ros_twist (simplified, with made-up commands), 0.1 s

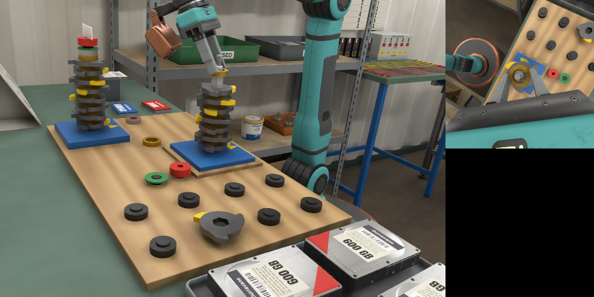R 525 285 1084, -36 28 -89, 62 78 0, 42. Camera 833 1107 1255, -35 -86 -38, -93 35 8

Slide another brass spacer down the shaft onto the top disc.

twist: {linear: {x: 0.000, y: 0.002, z: -0.051}, angular: {x: 0.00, y: 0.00, z: 0.00}}
gripper: {position: 0.031}
